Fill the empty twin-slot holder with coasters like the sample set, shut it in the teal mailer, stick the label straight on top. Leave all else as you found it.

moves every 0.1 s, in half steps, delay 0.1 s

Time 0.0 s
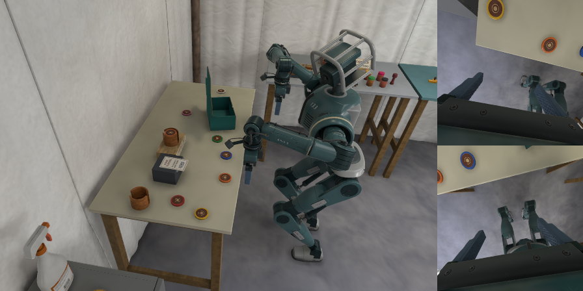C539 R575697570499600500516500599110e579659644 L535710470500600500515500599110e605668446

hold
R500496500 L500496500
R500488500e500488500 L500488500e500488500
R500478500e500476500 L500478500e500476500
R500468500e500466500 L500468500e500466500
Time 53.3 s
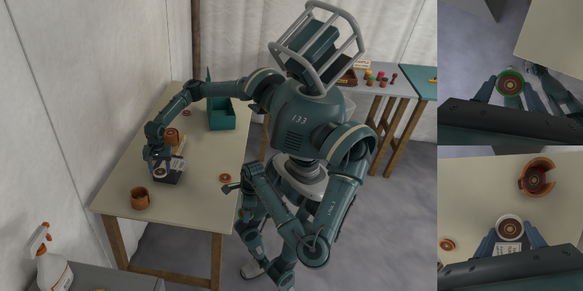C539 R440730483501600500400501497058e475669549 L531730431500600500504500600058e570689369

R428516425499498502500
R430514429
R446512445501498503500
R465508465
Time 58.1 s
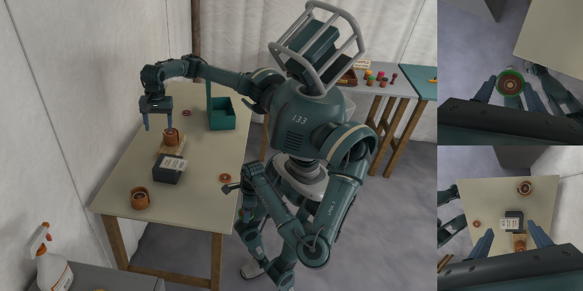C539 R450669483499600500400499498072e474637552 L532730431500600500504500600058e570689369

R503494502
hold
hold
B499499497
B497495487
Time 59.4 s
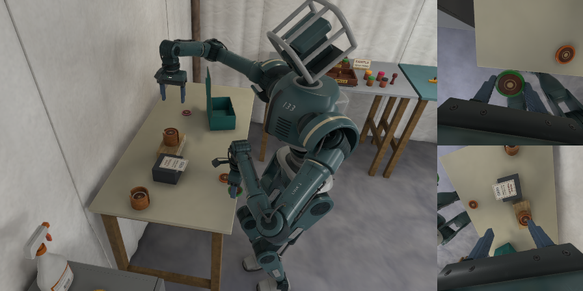C539 R460668541500600500404500528072e506636603 L522730467500600500533500594058e538689399

B483475428
B485477434
B487481442
B490484453
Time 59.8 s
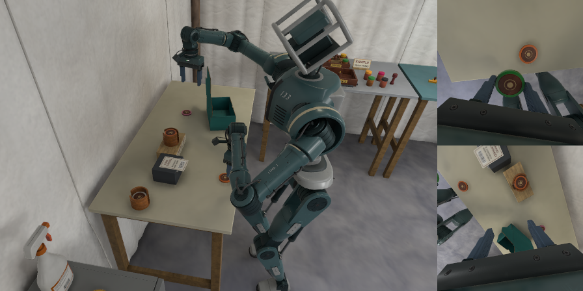C539 R477668579500600500412500547072e533636629 L521730494500600500552500586058e523689423

B492488465
B495492478
B500497490
B511496490
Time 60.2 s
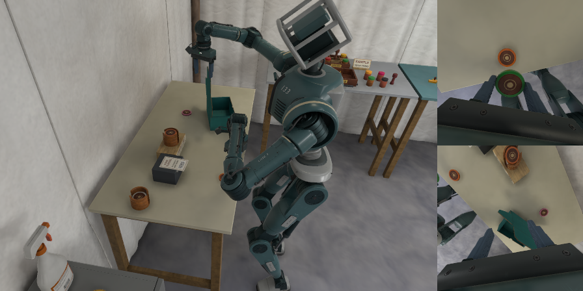C539 R487668594500600500417500555072e544636637 L523730505500600500560500580058e519689432

B525490479
B535484468
B537482465
B530486472
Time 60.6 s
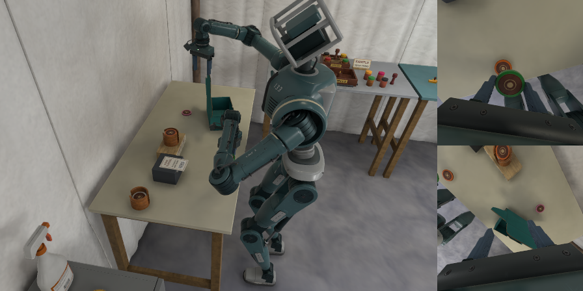C539 R481668606500600500420500561072e542636647 L512730515500600500565500576058e501689445

B515493486
hold
hold
hold
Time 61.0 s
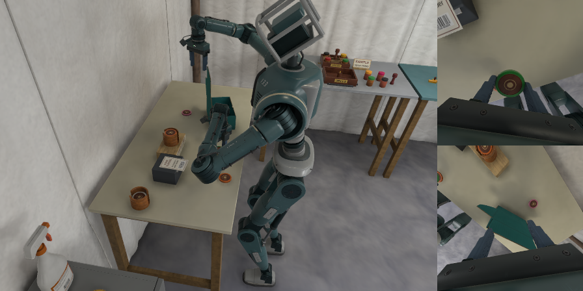C539 R479668614500600500423500563072e541636650 L506730521500600500568500574058e495689449

hold
hold
hold
L488500490500504500500
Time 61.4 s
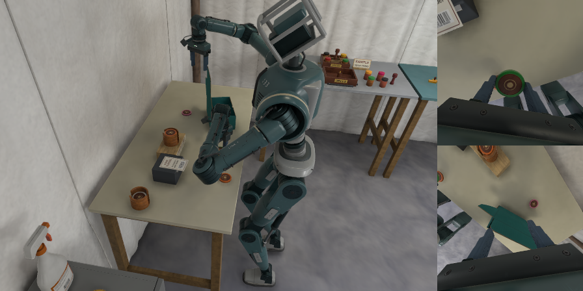C539 R480668613500600500423500563072e541636650 L507730521500600500568500574058e495689449

L470502481500508500500
L445504465500514500500
L426506450498520502500
L416508442498524502500
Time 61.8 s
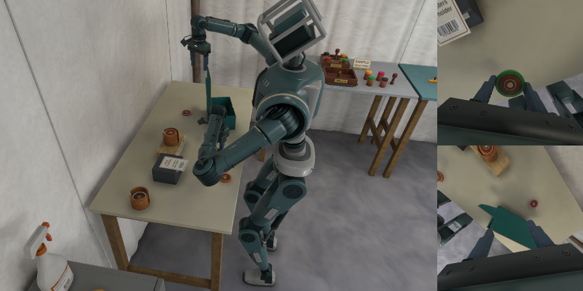C539 R479668613500600500423500563072e541636650 L498730516500600500573500568058e496684440

L412508440498526500500
L410508439498526500500
L410506439500526502500
L410508441500526502500
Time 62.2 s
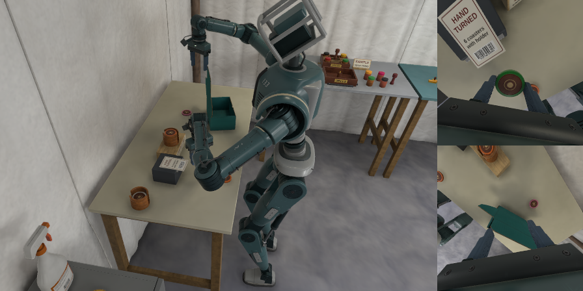C539 R479668613500600500423500563072e541636650 L480732503500600500585500553058e499678430

L410506441498526502500
L410506439498526500500
L410508439498524500500
L410508441498526502500
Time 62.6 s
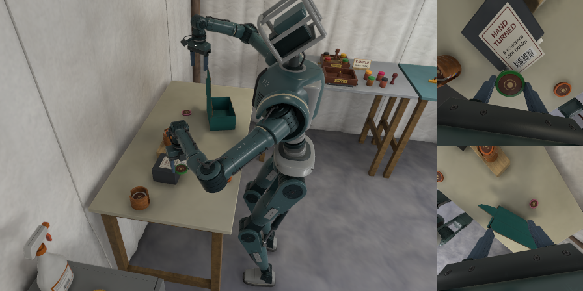C539 R479668613500600500423500563072e541636650 L461733489501600500593499537058e500674426

L412508440498526502500
L412506440498526500500
L410506441498526500500
L413508442498526502500
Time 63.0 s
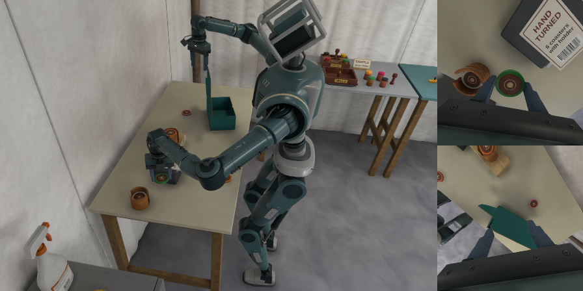C539 R479668613500600500423500563072e541636650 L442735476501600500598499519058e497672429

L417506444498524502500
L438504458498518500500
L459502475500512500500
L480502489
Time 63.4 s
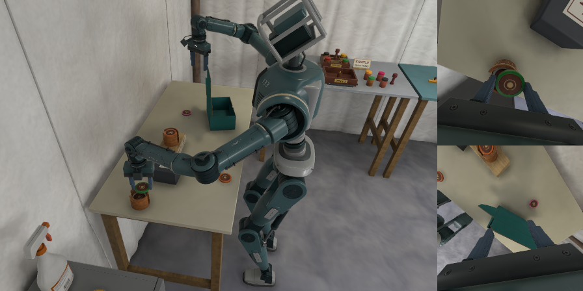C539 R479668613500600500423500563072e541636650 L427736466501600500600499504058e493671435

hold
hold
hold
L502508500498498500500
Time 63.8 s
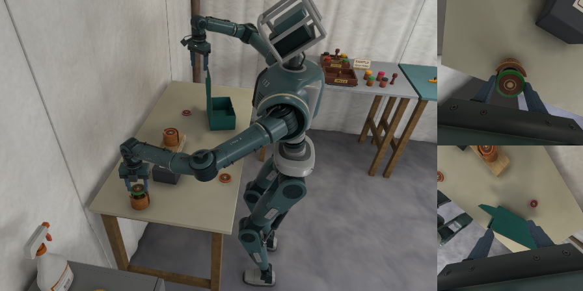C539 R479668613500600500423500563072e541636650 L425736465500600500600500503058e493671435

L502518498498496500500
L502530500500496500500
L500538500
L500538502
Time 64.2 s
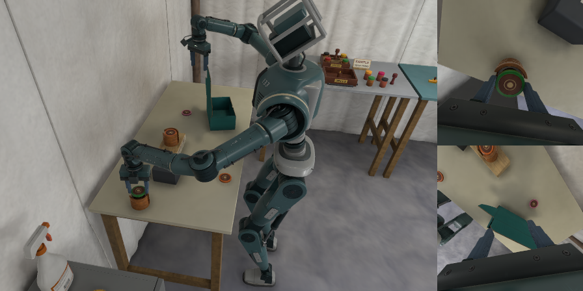C539 R479668613500600500423500563072e541636650 L426741465500600500600500505058e493674436

L500530500500500500514
L500518500
L500508500
hold
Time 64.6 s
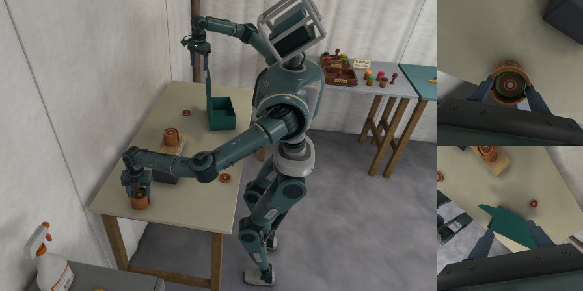C539 R479668613500600500423500563072e541636650 L425746465500600500600500505072e493676438

L500500500
hold
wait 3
L500484500e499486492
L500462500
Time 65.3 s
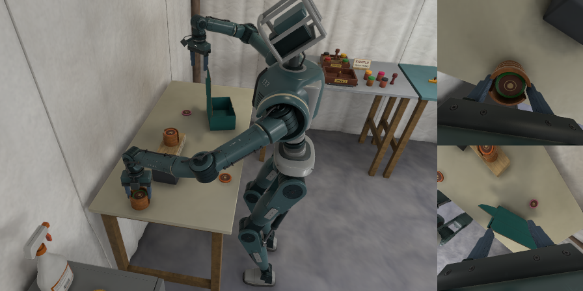C539 R479668613500600500423500563072e541636650 L426746465500600500600500505072e493675437

L504432501
L518416507500498500504
L548434520500496500500
L579468533500494500500
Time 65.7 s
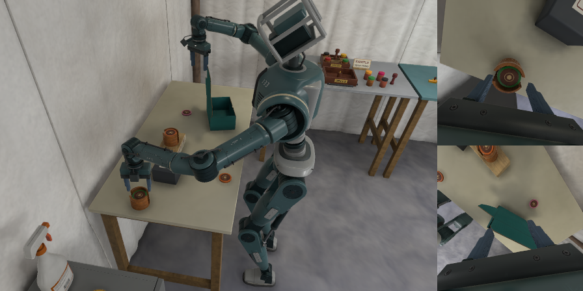C539 R479668613500600500423500563072e541636650 L428732466500600500600500506076e495669430

L599500541500492500500
L601518545502490500500
L604526547502490498500e527510471
L604526547502492498500e522508478
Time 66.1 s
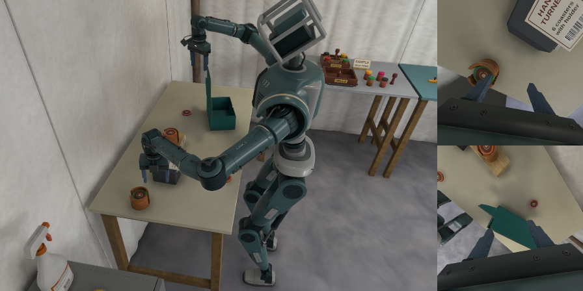C539 R479668613500600500423500563072e541636650 L448732475499600500599501512076e501671422

L604524547502492498500
L601524545502492500500
L601524545502492500500
L601524545502492498500
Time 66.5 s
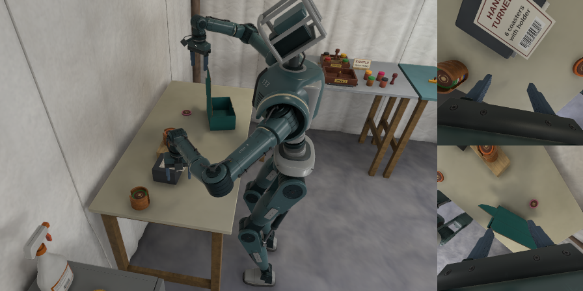C539 R479668613500600500423500563072e541636650 L470737485499600500598501518076e505674419

L599522545502492498500
L599522545502490498500
L599522545500490498500
L599522543500492498500
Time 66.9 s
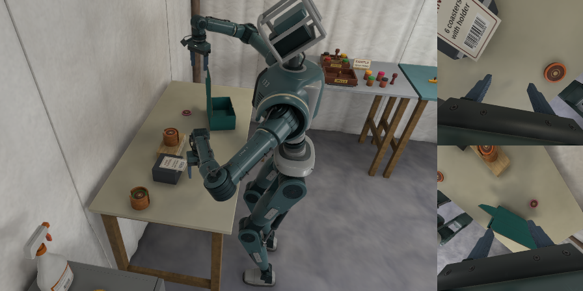C539 R479668613500600500423500563072e541636650 L491742494500600500597500524076e506681423

L599522543502492500500e500540533
L593520540502492500500
L569514532502494498500
L547510522500496498500
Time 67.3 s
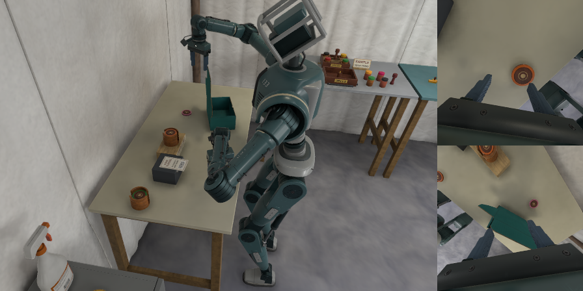C539 R480668613500600500423500563072e541636650 L511746503500600500596501529076e506690430

L522504510500498500500
hold
hold
hold
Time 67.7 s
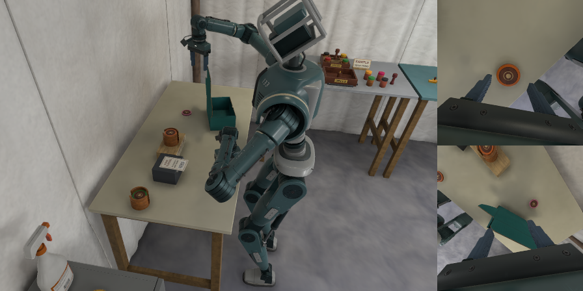C539 R479668613500600500423500563072e541636650 L515747505500600500595500531076e507692431

L498510500
L498520500
L496534499
L494540499
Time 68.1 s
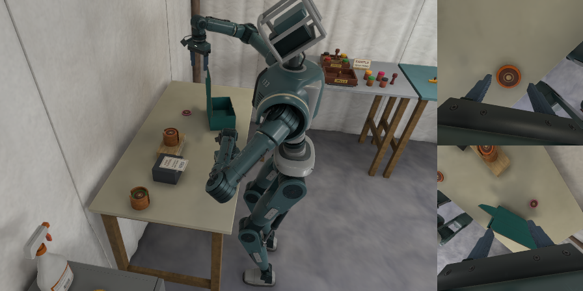C539 R479668613500600500423500563072e541636650 L515751505500600500595500531076e508693431

L496536501
L498524500502500498478
L498512500
hold
